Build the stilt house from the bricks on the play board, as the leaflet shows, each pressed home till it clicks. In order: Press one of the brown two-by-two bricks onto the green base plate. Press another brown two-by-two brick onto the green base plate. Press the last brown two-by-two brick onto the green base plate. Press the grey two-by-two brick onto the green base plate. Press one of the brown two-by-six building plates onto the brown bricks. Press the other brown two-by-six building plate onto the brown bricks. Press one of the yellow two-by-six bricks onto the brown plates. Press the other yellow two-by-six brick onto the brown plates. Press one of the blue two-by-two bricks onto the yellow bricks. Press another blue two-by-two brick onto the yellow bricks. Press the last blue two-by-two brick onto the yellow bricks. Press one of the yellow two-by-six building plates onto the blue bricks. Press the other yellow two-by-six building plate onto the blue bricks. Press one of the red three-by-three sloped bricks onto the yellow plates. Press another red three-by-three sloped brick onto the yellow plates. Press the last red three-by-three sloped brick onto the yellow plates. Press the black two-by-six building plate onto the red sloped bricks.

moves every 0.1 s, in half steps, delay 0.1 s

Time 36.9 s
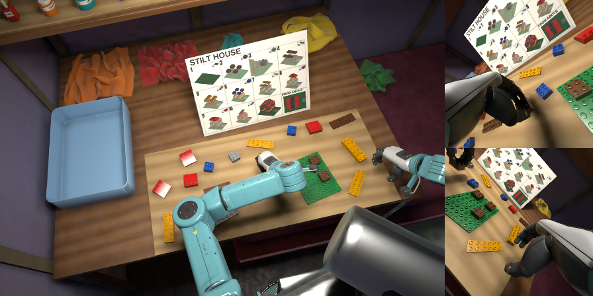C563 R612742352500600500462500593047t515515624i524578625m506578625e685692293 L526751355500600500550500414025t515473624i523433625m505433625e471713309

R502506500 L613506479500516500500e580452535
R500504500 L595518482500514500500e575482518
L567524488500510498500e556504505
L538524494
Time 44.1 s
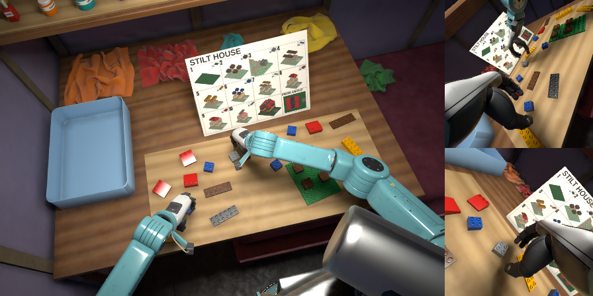C563 R500749377500600499454501589047t515515624i524578625m506578625e581706332 L457734314501600500473500404048t515485624i524422625m506422625e423683225

R490508505e490492497 L484498495
R496506504e498494500 L494500498
Re500494502
hold
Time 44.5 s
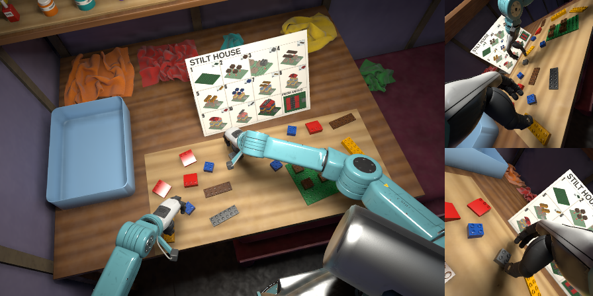C563 R496750378500600500454500589047t515515624i524578625m506578625e576702330 L452733312500600500468500405048t515485624i524422625m506422625e424683221

R500500500
hold
hold
R498512498500498500500e500494502
R494524498498494500500e496494500
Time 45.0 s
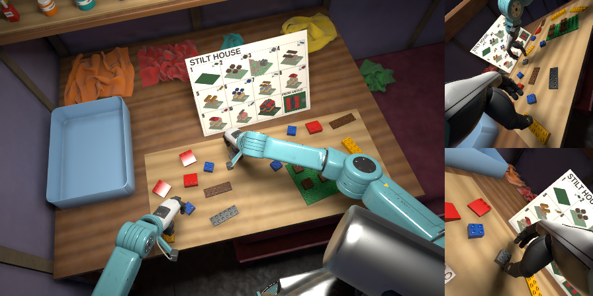C563 R496751378500600500454500589047t515515624i524578625m506578625e576702331 L452733312500600500469500405048t515485624i524422625m506422625e424683221

R496532500e494502494
R498536498500498500500e494512492
R498534498
R498526500t500503500i500497500m500498500
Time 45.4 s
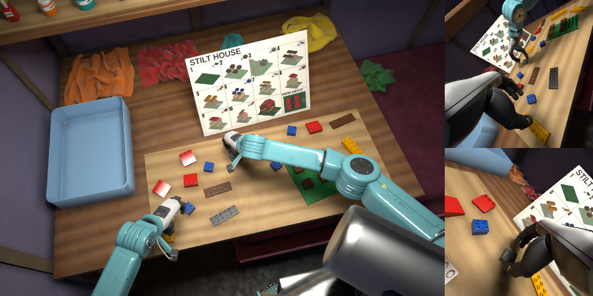C563 R495757377500600500451500587047t515515624i524578625m506578625e575702330 L452733312500600500469500405048t515485624i524422625m506422625e424683221

R500516500t500508500i500491500m500492500
R500506500t500512500i500488500m500488500
R500502500t500511500i500488500m500488500
Rt500509500i500494500m500495500
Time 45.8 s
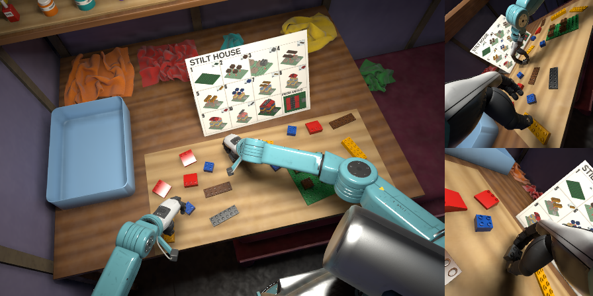C563 R495761377500600500451500587034t515522624i524570626m506571625e574704329 L452733312500600500469500405048t515485624i524422625m506422625e424683221

Rt500505499i499497499m500498499
Rt502521494i498490497m500491496
Rt504534486i497483493m499484492
Rt504536484i498481493m499483492
R502498502t504538483i497478492m499480491 L502500502
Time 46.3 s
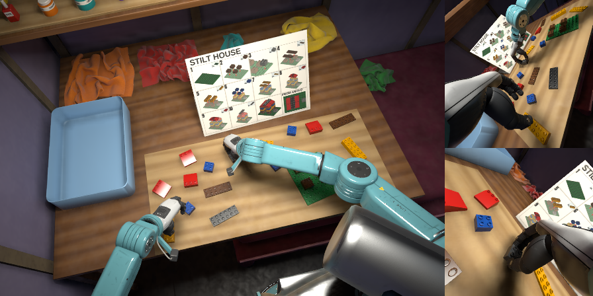C563 R495761377500600500451500587026t515526624i524567626m507567625e574704329 L452733312500600500469500405048t515485624i524422625m506422625e424683221

R502488500m499480492 L506504508500496500500
R506478498 L515512517500490500500
R529472486t504538483 L530524538500480500500
R557472473500502500500 L545534557500472500500
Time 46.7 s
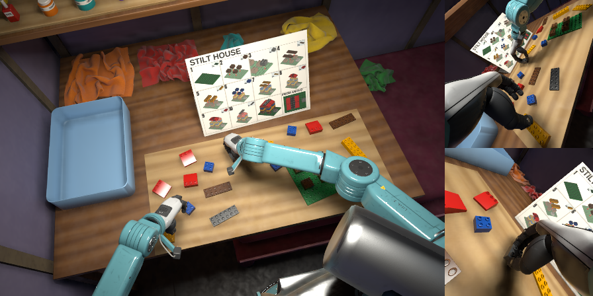C563 R495758377500600500451500587025t515526624i523566625m506566625e576703330 L454734314500600500472500404048t515485624i524422625m506422625e424683223

R586476461500504500500 L560542573500466500500
R603482450498506500500e614504537 L565546582500460500500
R611486445498506498500e616502527 L567548586502458500500
R611488445498506498500e609502518 L567548584502458500500
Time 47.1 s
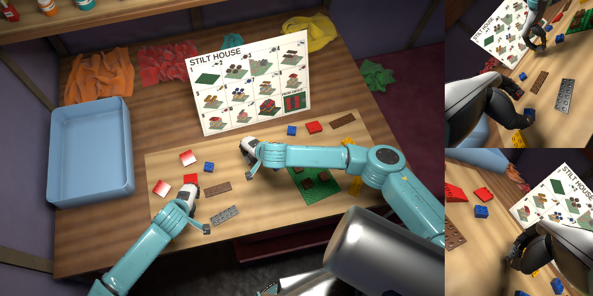C563 R511753369499600501454499589025t515526624i523566625m506566625e597704338 L465743328500600499496499400048t515485624i524422625m506422625e421688245

R611492445e607502508 L561546577502462500500e536538632
R611494445496504498500e604502498 L552540565502468502500
R613494443498506498500e602502490 L532528542500478502500
R611496443498506498500e601500482 L517520519500488500500
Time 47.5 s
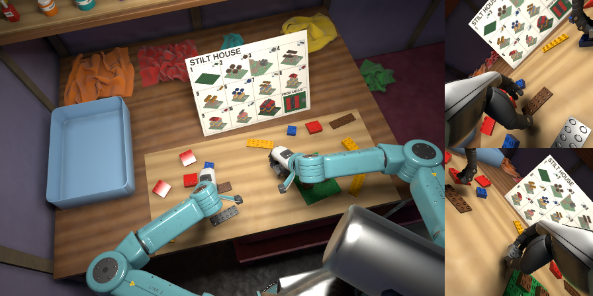C563 R535751358499600500457499590025t515526624i523566625m506566625e620705340 L478753345501600500523500403048t515485624i524422625m506422625e427696273

R611500445498506498500e601498476 L506512506
R607504448 L500508502
R592514455498504498500
R570524466498504498500
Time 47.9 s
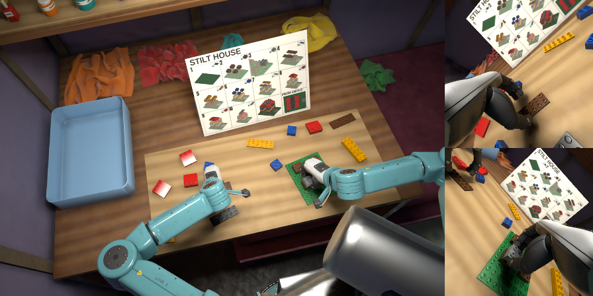C563 R558750347499600501460499592025t515526624i523566625m506566625e642705335 L480756347501600500528499404048t515485624i524422625m506422625e430698277

R541528478 L500500500
R518524491
R504516500
R500510500
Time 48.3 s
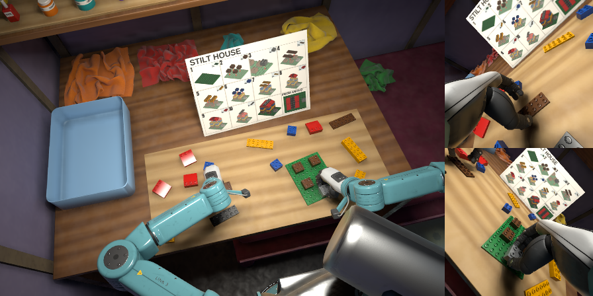C563 R568755342499600500462500592025t515526624i523566625m506566625e651707330 L480756347501600500528500404048t515485624i524422625m506422625e430698277

hold
R500502500
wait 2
Rt503538483
hold
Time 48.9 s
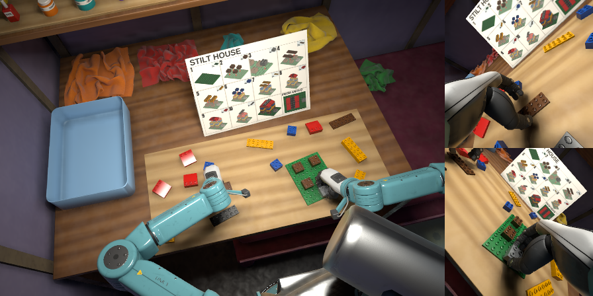C563 R568757342500600500462500592025t515526624i523566625m506566625e651708330 L480756347501600500528500404048t515485624i524422625m506422625e430698277

hold
Li500499501m500501500
Lt500506502i498492502m500512495
Lt500516501i495482501m499528479
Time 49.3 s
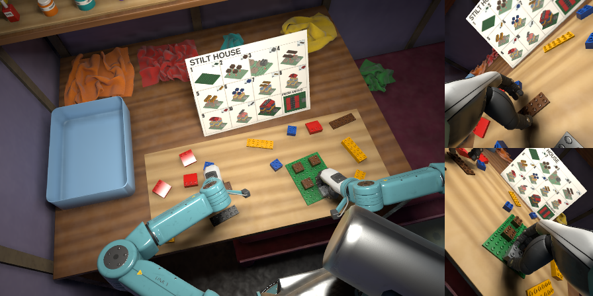C563 R568757342500600500462500592025t515526624i523566625m506566625e651708330 L480756347501600500528500404048t515485624i524422625m506422625e430698277

Lt501524499i495479499m500532460
Lt500522498i494481497m500522461
Li495489497m501508471
Lm501502489
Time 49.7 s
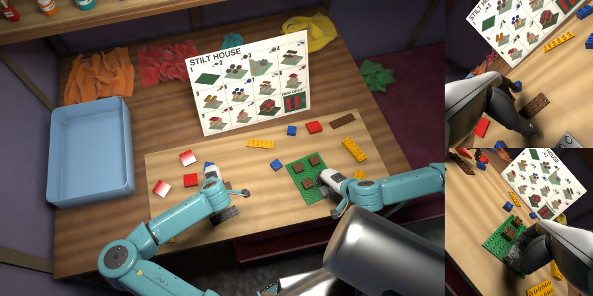C563 R568757342500600500462500592025t515526624i523566625m506566625e651708330 L480756347501600500528500404064t515506624i519400626m505455589e430698277

Lm501501494
Lm500500497
R498502498
R494504496500498500500
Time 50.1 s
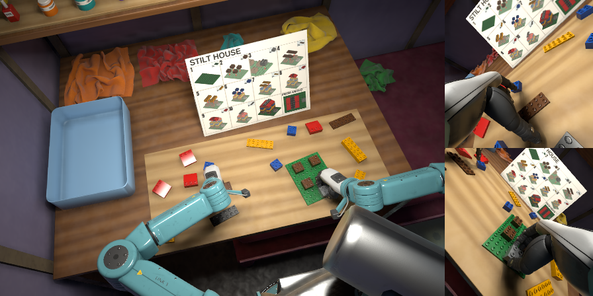C563 R568757342500600500462500592025t515526624i523566625m506566625e651708330 L480756347501600500528500404071t515512623i515395624m506457576e430698277

R494506498
R496506500
R500506500
R500506502
